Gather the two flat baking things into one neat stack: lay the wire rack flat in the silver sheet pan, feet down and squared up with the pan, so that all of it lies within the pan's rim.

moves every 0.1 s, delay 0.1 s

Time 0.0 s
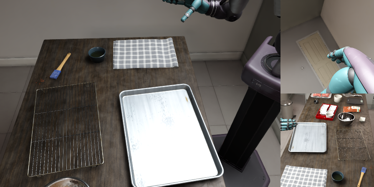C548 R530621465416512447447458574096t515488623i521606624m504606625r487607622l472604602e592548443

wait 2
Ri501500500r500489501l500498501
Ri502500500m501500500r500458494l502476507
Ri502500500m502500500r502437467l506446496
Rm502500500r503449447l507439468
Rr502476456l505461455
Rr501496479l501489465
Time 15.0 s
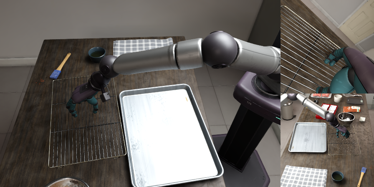C548 R450692398498600500401498485060t515511625i523585626m506588625r490543556l478541551e556604386

R571494499
R570495497
R570496496501501499500e542459504
R570497495e542462507
R570499493500501499500e541465511
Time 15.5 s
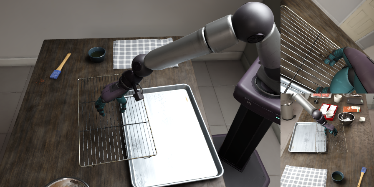C548 R480691396498600501401499486060t515511625i523585626m506588625r490543556l478541551e573585388

R570500492500501499500
R570502491
R567503490
R558504491e528480523
R547504492e524488502
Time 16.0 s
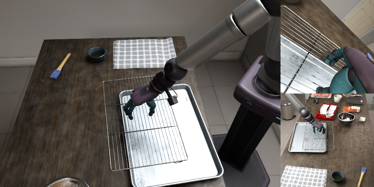C548 R505692392499600500401499487060t515511625i523585626m506588625r490543556l478541551e587573398

R539505493e522495481
R535506492500500499500e521499473
R535505492e523501471
R534505492500501500500e523502472
R530504493e520502477
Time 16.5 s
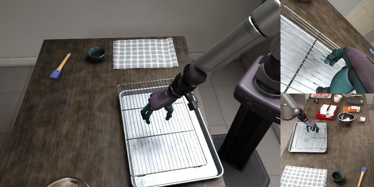C548 R519695389500600501401500487060t515511625i523585626m506588625r490543556l478541551e596572388

R524504494e515502483
Re509501491
hold
hold
hold
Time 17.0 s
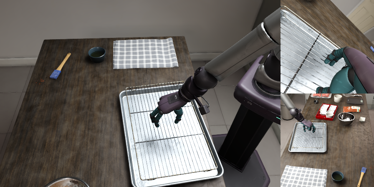C548 R523696387499600501401500488060t515511625i523585626m506588625r490543556l478541551e600572383

R501498501
hold
hold
hold
R500499501
hold
hold
R500499501
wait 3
R501503501
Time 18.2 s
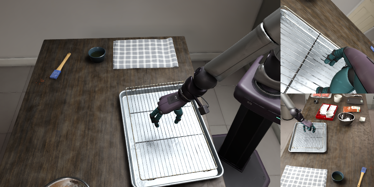C548 R523696388499600501401500488060t515511625i523585626m506588625r490543556l478541551e600572383

R500507502500499500500
R500512502
R500514502
R501514501499499501500
R501513501
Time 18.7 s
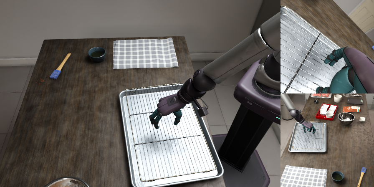C548 R523701388500600501401500487060t515511625i523585626m506588625r490543556l478541551e596577377

R501511501
R500509501
R500507501
R501505501
hold
